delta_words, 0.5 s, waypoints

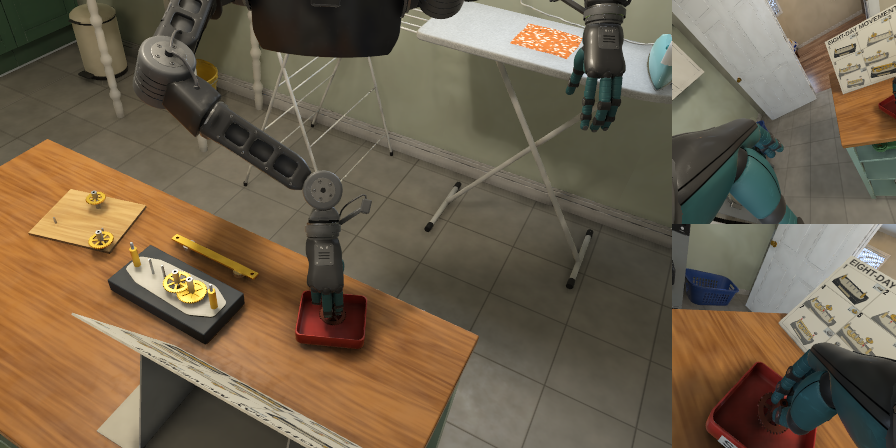R 23 855 693, 5 100 -5, 1 -5 -100, 2, tips 15 38 124, 24 55 126, 6 55 125, -10 43 56. L 452 528 895, 0 100 0, 3 0 100, 96, tips 15 12 123, 21 -106 124, 4 -106 125, -13 -107 122. Base. Camera 906, 2 68 73, 100 -3 0

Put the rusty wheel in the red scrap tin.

R down 4 tipleft 1 open 21t500489501i500511500m501511501r500498509 B500500500
